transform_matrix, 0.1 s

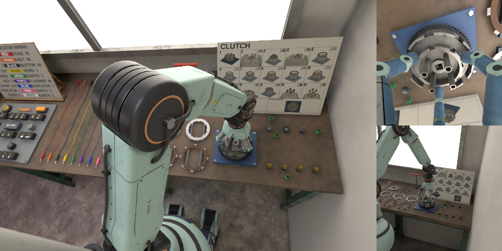R 345 -215 73, -1 0 -100, 71 71 0, 75, tips 0 -45 146, 40 23 146, -39 23 146. Base. Camera 21 -212 810, 45 23 -87, 15 -97 -18
matrix: -0.707 0.707 -0.006 0.345 0.707 0.707 0.004 -0.215 0.007 -0.002 -1.000 0.073; gripper: 0.075; thumb: 0.000 -0.045 0.146; index: 0.040 0.023 0.146; middle: -0.039 0.023 0.146
base: 0.000 0.000 0.000

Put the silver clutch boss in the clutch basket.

matrix: -0.707 0.707 -0.005 0.345 0.707 0.707 0.003 -0.215 0.005 -0.001 -1.000 0.070; gripper: 0.060; thumb: 0.000 -0.029 0.143; index: 0.018 0.011 0.141; middle: -0.018 0.011 0.141
